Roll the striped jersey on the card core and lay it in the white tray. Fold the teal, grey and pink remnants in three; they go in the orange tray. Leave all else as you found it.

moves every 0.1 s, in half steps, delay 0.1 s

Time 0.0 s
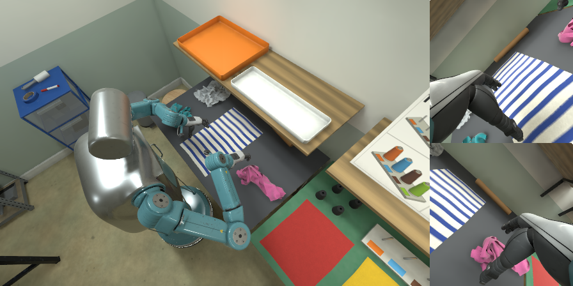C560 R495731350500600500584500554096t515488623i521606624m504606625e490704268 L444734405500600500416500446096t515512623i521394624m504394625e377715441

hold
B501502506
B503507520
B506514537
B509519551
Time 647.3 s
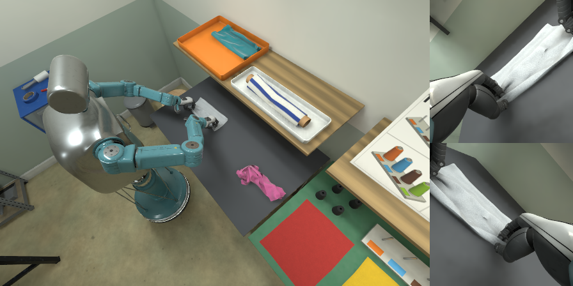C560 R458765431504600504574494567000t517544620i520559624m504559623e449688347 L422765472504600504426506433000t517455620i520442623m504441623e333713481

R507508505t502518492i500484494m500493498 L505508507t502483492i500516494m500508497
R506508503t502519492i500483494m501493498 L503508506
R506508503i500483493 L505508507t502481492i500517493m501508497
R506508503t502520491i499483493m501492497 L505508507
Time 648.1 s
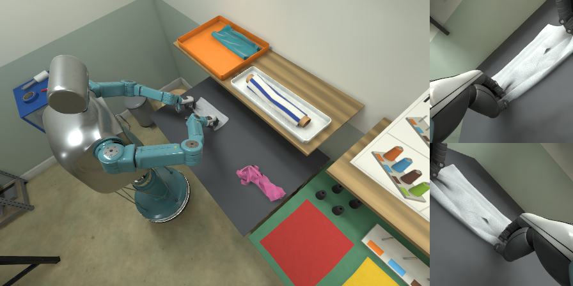C560 R460765433504600504574494567000t516543621i517558624m505556624e449688348 L424765473504600504426506433000t516456621i520442625m504443624e334712481

Li500519492m500509496
Rt503522490
Ri503481492
Lt502478489m501509496
Ri501480492m500492497
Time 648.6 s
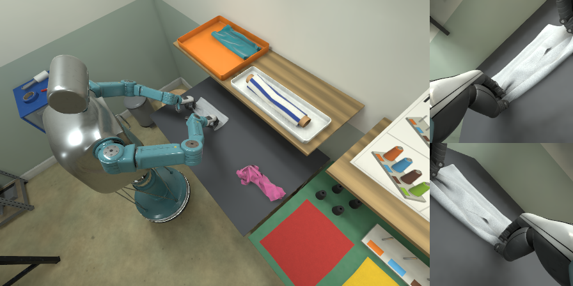C560 R460765433505600504574494567000t517543621i521558625m505556624e449688348 L423765473504600504426506433000t517456621i521443625m504444624e334712481

Rt501522489m500492496
hold
Rt502523489i500479491m500492496
hold
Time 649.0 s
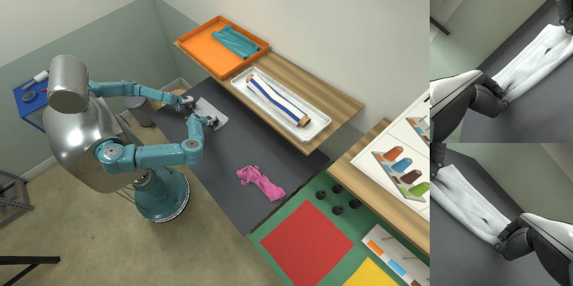C560 R460765433504600504574494567000t517543621i520559625m504556624e449688348 L423765473504600504426506433000t517457621i521443625m505444624e334712481

Li498519491
Rt501524488i491484493m501490495
Ri491487494m501490496 Lt502477489
hold
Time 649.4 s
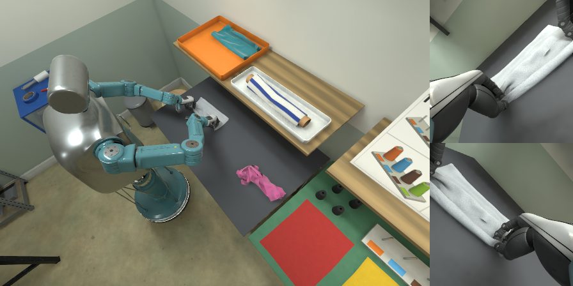C560 R460765433504600504574494567000t515545621i526553624m504556624e449688348 L424765473504600504426506433000t515457621i516443624m504445624e334712481

Ri496484492
Ri498482492
hold
Ri492486493
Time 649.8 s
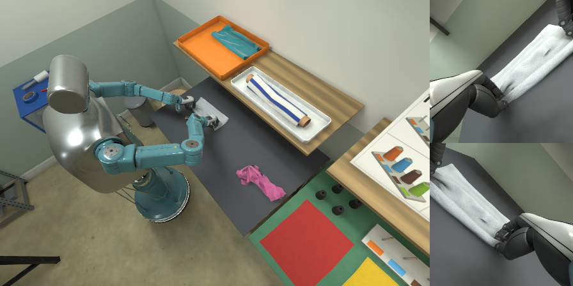C560 R460765433504600504574494567000t516544622i528551623m504555624e449688348 L424765473504600504426506433000t515456621i517442625m504445624e334712481

Rt503524488i492488494
Ri494486493
Ri498483492
Rm501490496
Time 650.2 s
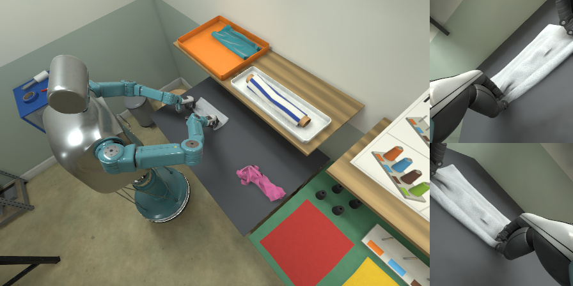C560 R460765433504600504574494567000t514545622i523553624m504555624e449688348 L424765473504600504426506433000t515456621i517442625m504445624e334712481

hold
Rt504524488i493485493
Ri493486493
R500506498m500490495 L499506504
R502500498m500489495 L501500504
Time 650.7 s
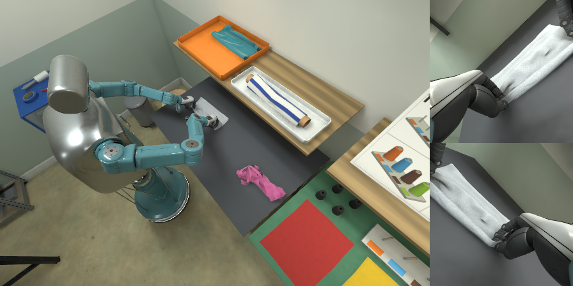C560 R460765433504600504574494567000t515545622i528550624m504555625e449688348 L424765473504600504426506433000t515456621i517442625m504445624e334712481

R504492501500502498500 L503490506500500500500
R508480503t504524487 L503480506502502498500
R506470503502502498500 L503470506503502496500m500509496
R504466501503502496500 L505466505503502496500
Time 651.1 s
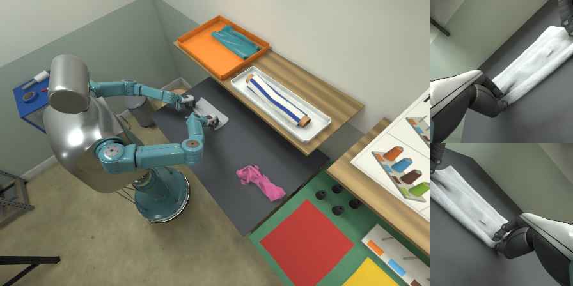C560 R461762434505600504575493566000t515545622i528550624m503555625e450687348 L424762474505600504425507434000t515456621i517442625m504445624e334711482

R502464498503502496500 L505464505503502496500
R502464498504502497500 L503464504504504497500i503521492
R500464500505502495500 L503464504505504495500
R498464500503502494500e507482495 L503464504505502495500i503521491
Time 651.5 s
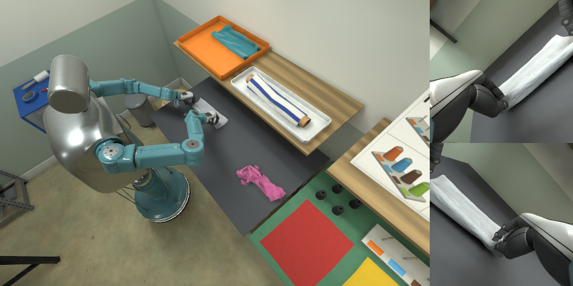C560 R461754434508599507575489565000t515545622i528550624m503555625e451684345 L425754475508599507424511436000t515457622i517442625m504445624e334709484

R498462498503504494500e507478495 L503462504504502497500t504475488m501509496
R498462498503504496500 L502464502504502497500i502521490
R498464498504502497500 L500464500503502496500
R498464498504502497500 L500464500503502496500i501522490e500484512
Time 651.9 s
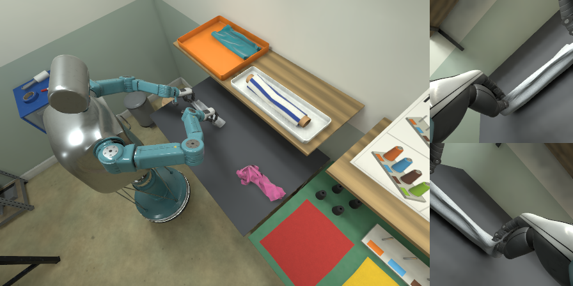C560 R461746433512599509576485563000t515545622i528550624m503555625e452680344 L426747476512599510423515437000t516456622i518442625m504446625e334707486

R498464498503502496500 L500462502503502496500
R496464497501502496500 L498464500503502496500
R494464497 L498464500m501509495
R492464497502500498500 L496464497502502498500t501475487
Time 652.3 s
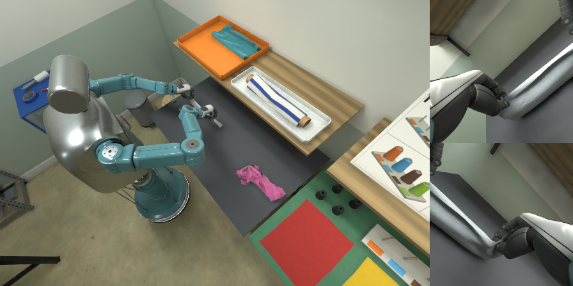C560 R460739433515598511577481561000t515545622i528550624m503555625e453677343 L426739476515598511423518439000t518456622i523443626m504447624e334704488

R493466495502500498500 L496464497503502496500
R493464495503502496500e505478493 L494464497
R493464493503502496500 L494464497502500498500
R491466493 L494464497502500498500
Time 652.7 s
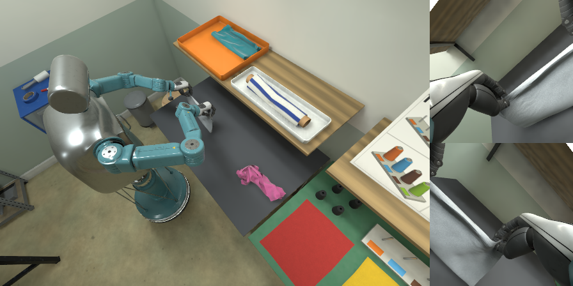C560 R459731432517598513577479560000t515545622i528550624m503555625e454674341 L425731475517598513423521440000t519456622i523443626m505446624e334702489

R489464492502502498500 L493466495502502498500
R489464492 L491466495502502498500
R489466492501502496500 L491466495503502496500e501484508
R489470492501502496500 L493468495e501484508
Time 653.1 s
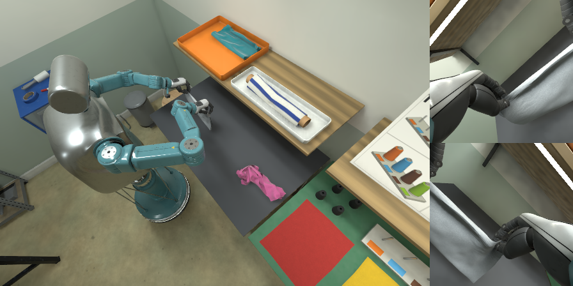C560 R457723430518597514577477559000t515545622i528550624m503555625e454671340 L424723474518597514423523441000t519456622i523443626m505446624e334699491

R491476493 L493474495e501488506
R495480495 L495480495500500498500
R497488496500500500500 L496488497
hold
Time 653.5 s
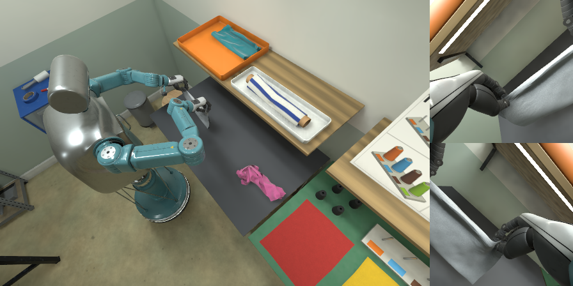C560 R455718429520597514577475558000t515545622i528550624m503555625e454669339 L422718473520597515423525441000t519456622i523443626m505446624e334698491

hold
hold
hold
hold
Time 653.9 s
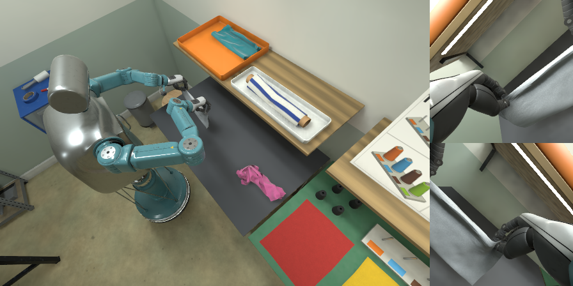C560 R455718429520597514577475558000t515545622i528550624m503555625e454669339 L422718473520597515423525441000t519456622i523443626m505446624e334697491

R500500502
hold
hold
hold
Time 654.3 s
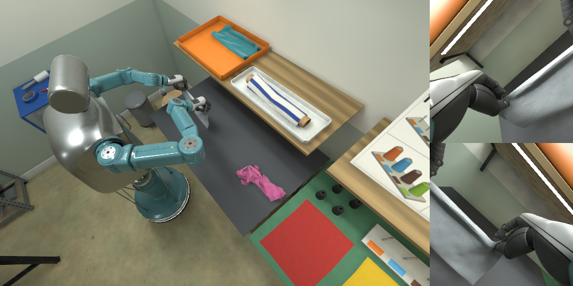C560 R455718429520597514577475559000t515545622i528550624m503555625e454669340 L422718473520597515423525441000t519456622i523443626m505446624e334697491

hold
hold
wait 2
R498488498502500498500 L498488500502502500500
R496474497 L494474497
